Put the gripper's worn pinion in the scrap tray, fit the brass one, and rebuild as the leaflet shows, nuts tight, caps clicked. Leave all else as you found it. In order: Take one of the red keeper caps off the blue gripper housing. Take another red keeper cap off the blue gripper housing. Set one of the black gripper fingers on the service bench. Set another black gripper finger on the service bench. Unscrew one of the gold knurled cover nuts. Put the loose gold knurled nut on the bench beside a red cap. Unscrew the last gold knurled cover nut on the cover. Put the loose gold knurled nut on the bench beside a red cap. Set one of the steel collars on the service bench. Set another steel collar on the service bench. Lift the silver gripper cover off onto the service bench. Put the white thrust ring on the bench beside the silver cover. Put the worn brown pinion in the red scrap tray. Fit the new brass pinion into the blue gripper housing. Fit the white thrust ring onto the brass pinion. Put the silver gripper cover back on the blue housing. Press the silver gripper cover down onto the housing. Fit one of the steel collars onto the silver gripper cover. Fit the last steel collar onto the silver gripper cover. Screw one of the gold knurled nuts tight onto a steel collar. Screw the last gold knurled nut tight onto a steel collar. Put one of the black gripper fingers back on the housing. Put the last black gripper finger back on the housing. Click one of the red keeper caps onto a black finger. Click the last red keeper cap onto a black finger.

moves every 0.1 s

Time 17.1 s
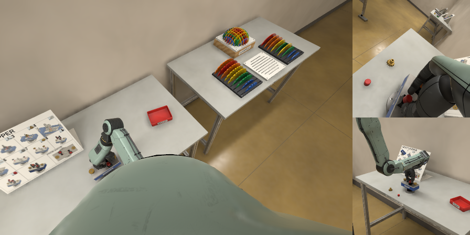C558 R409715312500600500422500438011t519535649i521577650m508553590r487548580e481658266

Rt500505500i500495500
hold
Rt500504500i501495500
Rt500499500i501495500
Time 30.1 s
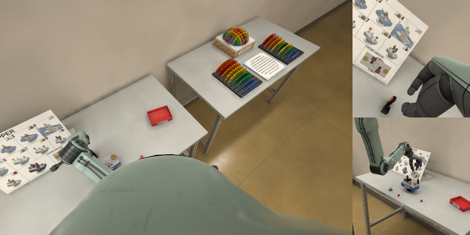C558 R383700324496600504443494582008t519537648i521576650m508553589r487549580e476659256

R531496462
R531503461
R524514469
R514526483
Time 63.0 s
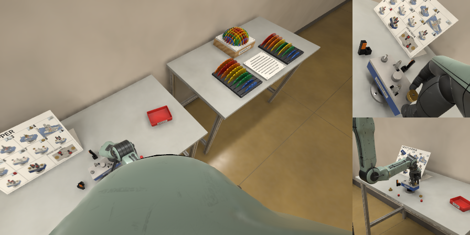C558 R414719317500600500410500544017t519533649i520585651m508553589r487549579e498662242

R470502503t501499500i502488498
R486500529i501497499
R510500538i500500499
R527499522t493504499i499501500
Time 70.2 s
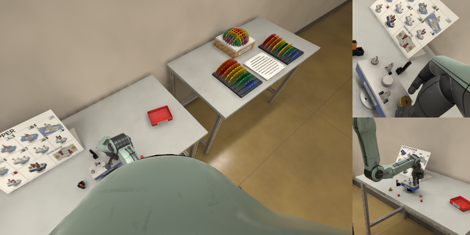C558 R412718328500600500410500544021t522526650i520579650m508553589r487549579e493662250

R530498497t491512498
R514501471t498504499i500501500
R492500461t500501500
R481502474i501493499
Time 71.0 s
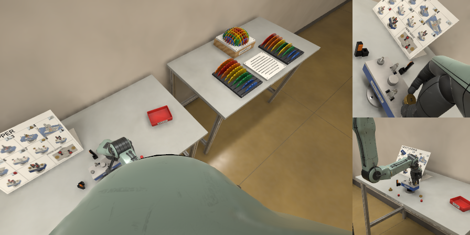C558 R413718322500600500410500543014t519533649i520578650m508553589r487549579e495662245

hold
hold
hold
hold
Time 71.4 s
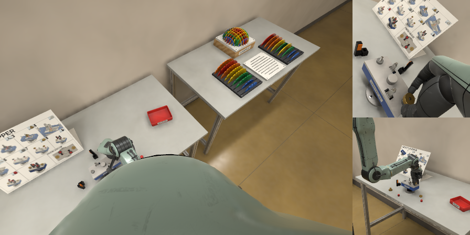C558 R413717322500600500410500543014t519533649i520579650m508553589r487549579e495662246

hold
R500500501
R500500501
hold
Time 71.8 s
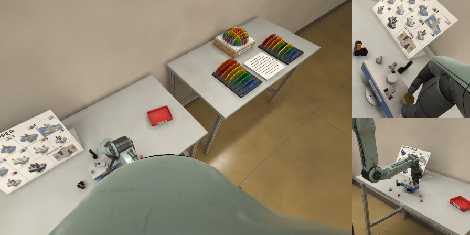C558 R413717323500600500410500543014t519533649i520579650m508553589r487549579e495662246

hold
Rt500503500i500497500
Rt500505500i500495500
R500500500
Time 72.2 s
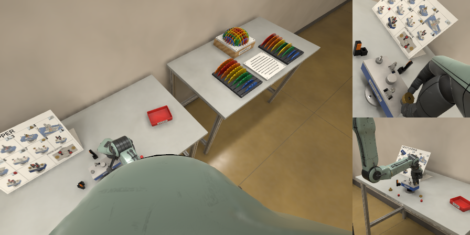C558 R413717323500600500410500543011t519535649i520577650m508553589r487549579e495662246

Rt500502500i500498500
Rt501507498i501493498m500500499r500500499
Rt502512496i502488496m500499496r500500496
Rt502514496i502486496
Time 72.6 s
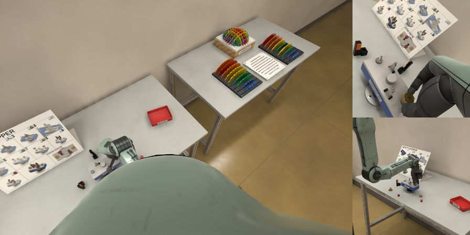C558 R413718323500600500410500543009t519536648i521576650m508552587r487549577e495662246

Rt501515496i502486496m500500496r500500496
Rm500500496r500500497
R500498500m500500496r500500497
R500497500t502514496m500500496r500500497
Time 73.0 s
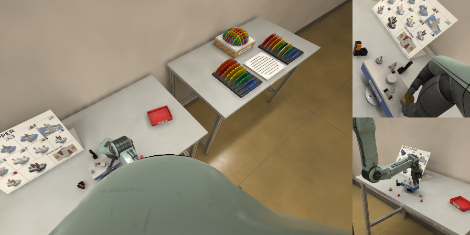C558 R413717323500600500410500543009t518536648i521576650m509552582r487549573e495662246

Rm500500496r500501497
R500497500
R500493500m500500496r500501497
R500486500
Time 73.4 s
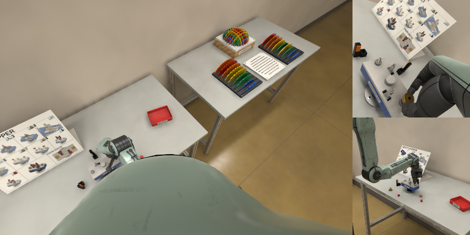C558 R413715323500600500410500543009t519536648i521576650m509552578r487550570e495662246

R502474500
R512471499m500502499r500501498
R530480496
R544494493
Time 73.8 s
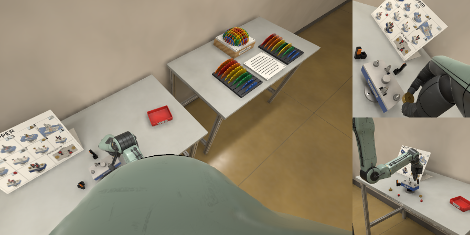C558 R422705322499600501410499543009t519537648i521576650m509554576r487551567e498662243

R548506492
R542519494
R531534496
R520545497
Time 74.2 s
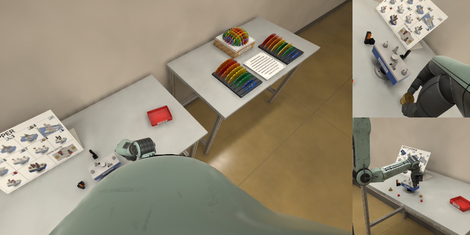C558 R438716320499600500410499543009t519537648i521576650m509554576r487551567e502662233

R512549498
R507547498
R504541499
R501532500
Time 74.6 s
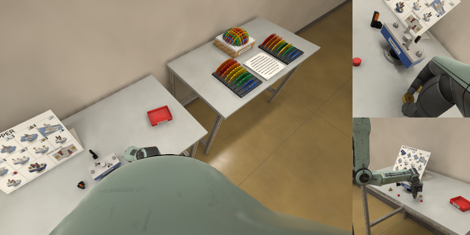C558 R440735319500600500410500543009t519537648i521576650m509554576r487551567e502662232

R500520500
R500511500
hold
hold
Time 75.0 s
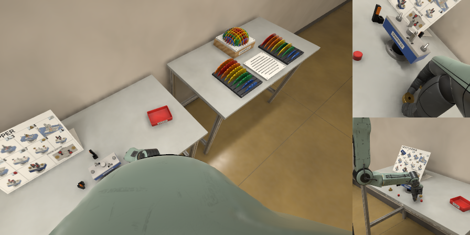C558 R440739319500600500410500543010t519536648i521576650m509554576r487551567e502662233

Rt503511497i502489497r500501500
R500501499500499500500t501504499i501496499
Rt500499500i500501500r500499500
Rr500499500
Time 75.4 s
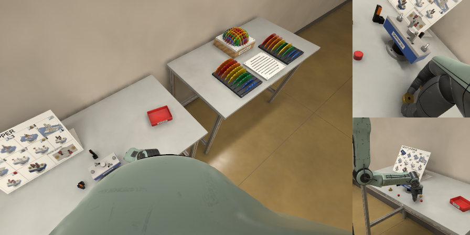C558 R440739319499600500410499543012t519535649i521576650m509554576r487551567e502662233

Rt499500500
Rt499500500i500501500
R500500500t500498500i500503500
R500499500t500497500i499504500
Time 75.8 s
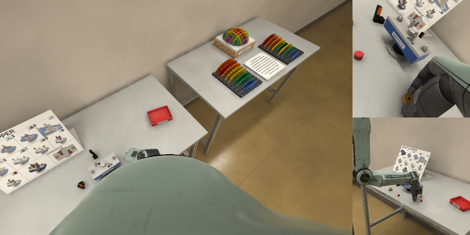C558 R440739319500600500410500543014t519533649i521578650m509554576r487551567e502662233

R500494500i499504500
R500488500500501500500t500499500i499502500m500499504r500499504
R500478501m500498508r500499506
R500468500t501500500m499498509r500498509
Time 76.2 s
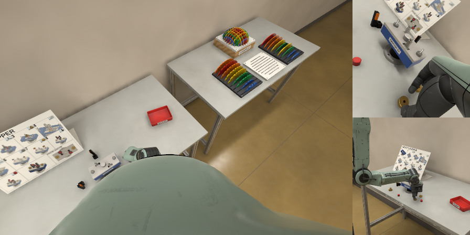C558 R440732319500600500410499543016t519531649i520581650m509553582r487549572e502662232

R500458501m499499507r500499507
R500454501m499500506r500499506
R500457500i500499500m500500503
R500465500m500500503r500500502
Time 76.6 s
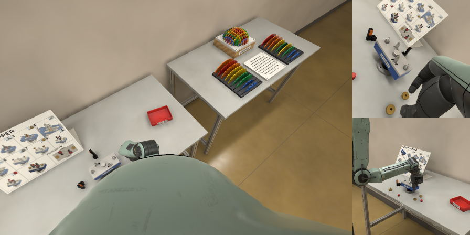C558 R441713319500600501410499544016t519532649i520581650m508552588r487548579e503661230

R500480500m500501502
hold
hold
hold
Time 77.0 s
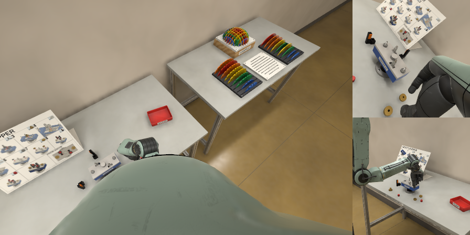C558 R441710319500600500410500543016t519532649i520581650m508553590r487548579e503661231

hold
R500499500t500495501i500506501
Rt500482502i499521502
Rt500467501i499535500
Rt500463498i499536497
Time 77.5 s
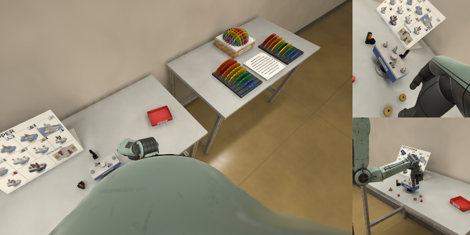C558 R441710319500600500410500543043t519515651i519601652m508553590r487548579e503661231

Rt500472497i500524496
hold
hold
hold
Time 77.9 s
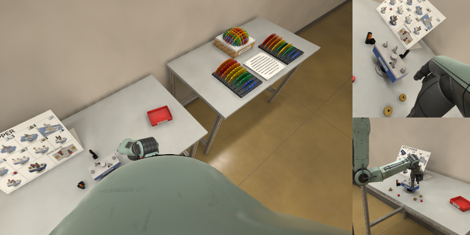C558 R441710319500600500410500543082t519487648i519625648m508553590r487548579e503661231

hold
R492491502t500505501i500494502
R482483504t500509501i500491501
R468486507t500511501i500488501
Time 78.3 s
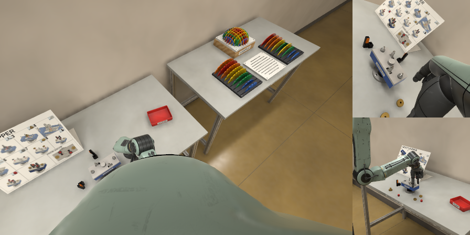C558 R435705320500600500410500543072t519494649i519617650m508553590r487548579e502662234

R455494509t500511500i500489500
R450502511t500511500i500490500
R454508510t500511500i500490500
R470515506t500509498i500489494
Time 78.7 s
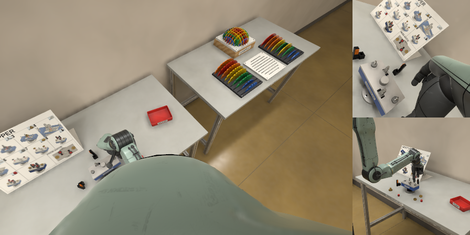C558 R415707324501600500410501543052t520507649i519604650m508553590r487548579e496662246

R486519502t500510492i501489488
R496513500t501511484i502490484
R500504500t502510482i502491486
Rt502508487i502491492
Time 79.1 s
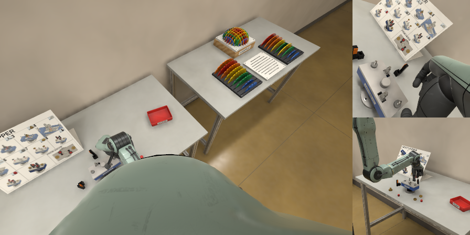C558 R413711325500600500410500543030t521521632i522589632m508553590r487548579e494662248

R500500501500500500500t501508494i501491497
Rt501509499
Rt500509500i500495500
Ri500496500
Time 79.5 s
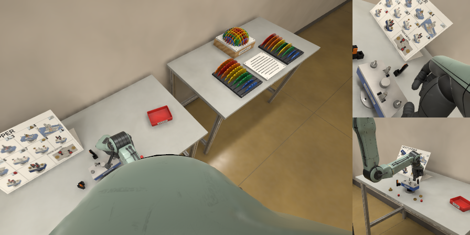C558 R413711325500600500410500543016t522531629i523581631m508553590r487548579e494662248

R501500499t500501500
Rt501500500i500498500
Rt500501500
Rt500500499i500498499m500500499
Rt499500500i500499500
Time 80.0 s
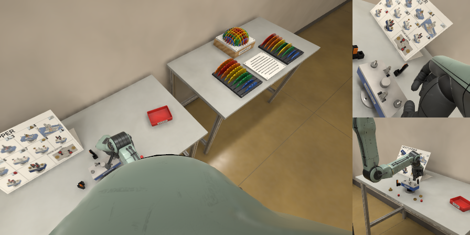C558 R413711324500600500410500543013t522533629i523579631m508553590r487548579e494662247

R499505500t500501500i500500499
R498514498i500501500
R498521497m500500501
R499525498
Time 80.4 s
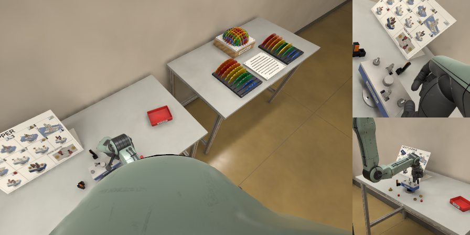C558 R412717324500600500410500543013t522534629i523579630m508553589r487548579e494662247

R500523499
R500516499
R500509499
hold
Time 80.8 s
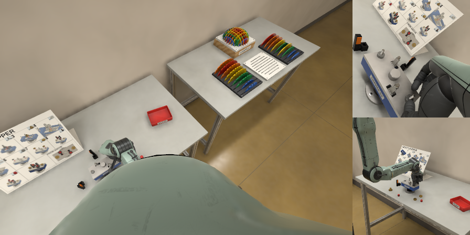C558 R412724324500600500410500543013t522534629i523579630m508553590r487548579e494662247

hold
R500500500
hold
Rt500503500i500497500
Rt500505500i500495500
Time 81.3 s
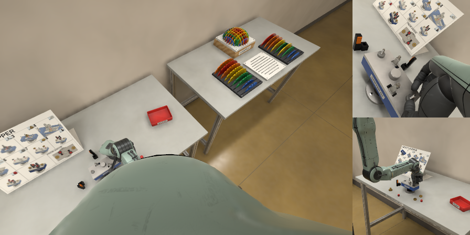C558 R412725324500600500410500543011t522535629i523578630m508553590r487548579e494662247

Rt500504500
Ri501495500
Rt500497500i501495500
Ri501495500
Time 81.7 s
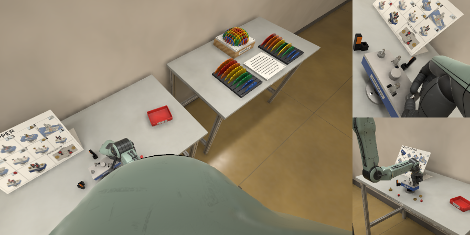C558 R412725324500600500410500543006t522536629i524571630m508553590r487548579e494662247

Ri500495500
Ri500495500
Ri500495500
Ri501495500
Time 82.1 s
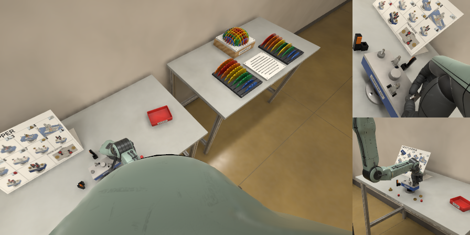C558 R412725324500600500410500543006t522535629i525566631m508553590r487548579e494662247

Rt500501499i500499499
Rt500503499i500498498m500500497r500500498
Ri500498498m500499496r500500496
Rt500503499
Rm500500496r500500496
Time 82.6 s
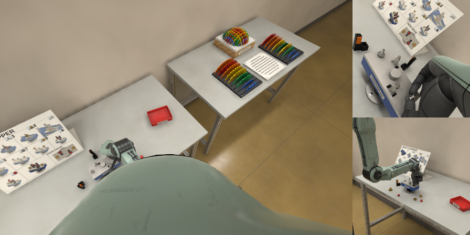C558 R412725324500600500410500543004t522536629i525567631m508552586r487548576e494662247

Rm500500496r500500497
R500497500m500500496r500501497
R500492500m500500497
R500483500
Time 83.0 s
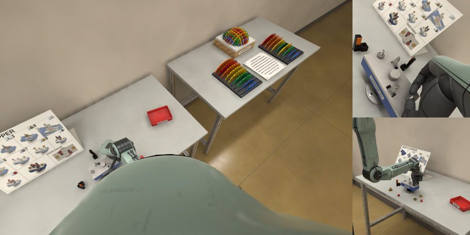C558 R412723323500600500410500543004t522537629i525567631m508552582r487549572e494662247

R500472500m500501498r500501499
R507470505
R519474515
R529482523
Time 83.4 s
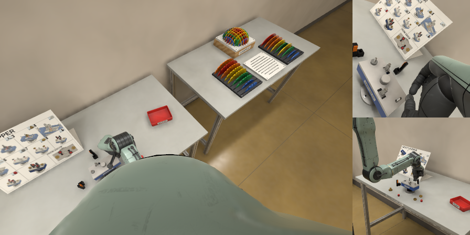C558 R416711327500600500410500543004t522537629i525567631m508553580r487550572e495662248

R535492528
R537502529
R536511528
R531523523
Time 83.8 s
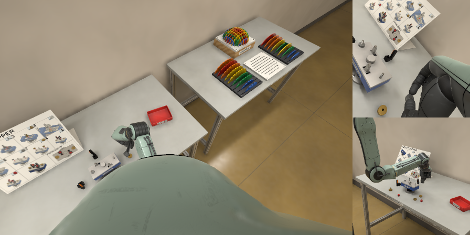C558 R432711339499600500410499543004t522537629i525567631m508553580r487550571e494662251

R522536517
R514544511
R508547506
R504545503
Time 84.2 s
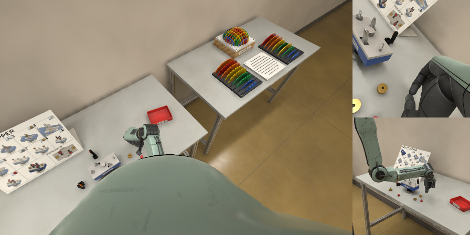C558 R439729344500600499410500543004t522537629i525567631m508553580r487550571e494661255

R502539501
R501529500
R500518499
R500509499
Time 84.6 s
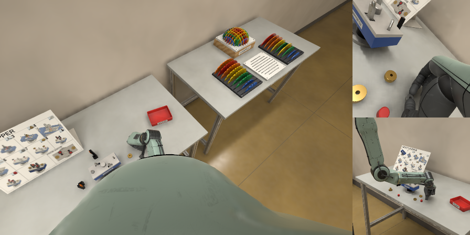C558 R440743345500600500410500543004t522537629i525567631m508553580r487550571e493661258

hold
R499501500
hold
hold
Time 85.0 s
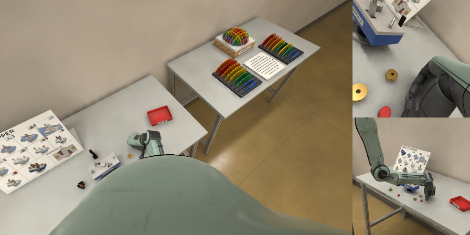C558 R439744345500600500410500543004t522537629i525567631m508553580r487550571e493661258

hold
Rt500501499
R500500500500499500500t500501500i500499500
Rt500499500i500501500
hold
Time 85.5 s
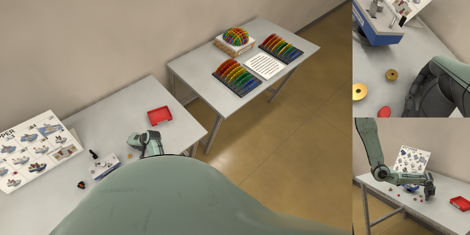C558 R439744345500600500410500543004t522537629i525567631m508553580r487550571e493661258

Rt500498500i500502500
Rt500498500i500503500m500500502r500500501
Rt500495500i499509500r500499504
R500498500i499510500m500500507r500499506
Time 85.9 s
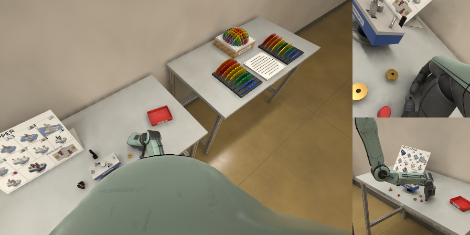C558 R439744345500600500410500543012t522533629i524574631m508553582r487550574e493661258

R500493500m500500507r500499506
R500487499500501500500t500501500m500500506r500499504
R500476499t500502500m500500503
R499466499t500503500r500500501
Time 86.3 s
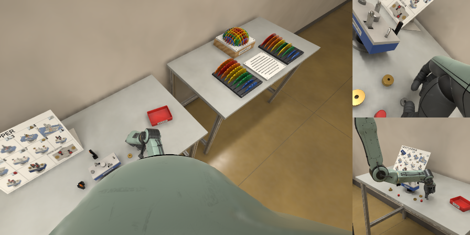C558 R439735344500600500410500543014t522532629i524579631m508553589r487548579e494661256

R497457498
R493452495m500500501
R486453490
R479458485
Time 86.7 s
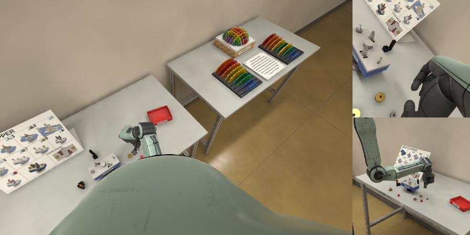C558 R435715341500600501410500544013t522534629i524579631m508553590r487549579e494662252

R470471477
R463485471
R459495468
R458499468
